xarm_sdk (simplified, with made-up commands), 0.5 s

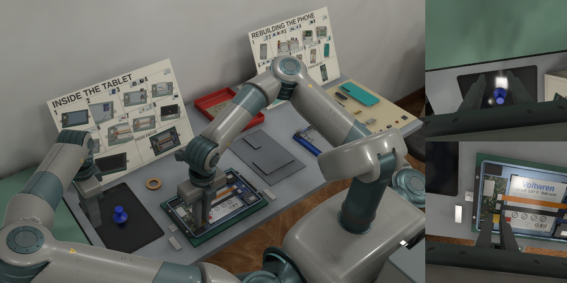R 421 117 33, 0 0 -100, 0 -100 0, 15. L 581 373 70, 0 0 -100, 100 0 0, 50. Camera -208 574 1022, 59 -46 -66, -59 -81 3
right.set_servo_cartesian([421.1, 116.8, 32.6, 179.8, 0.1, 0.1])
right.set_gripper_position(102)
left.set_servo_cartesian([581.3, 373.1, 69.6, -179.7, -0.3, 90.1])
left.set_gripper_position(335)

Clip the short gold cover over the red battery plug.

right.set_servo_cartesian([421.0, 116.0, 27.5, 179.9, 0.0, 0.1])
right.set_gripper_position(1)
left.set_servo_cartesian([581.1, 373.0, 69.7, -179.8, -0.3, 90.1])
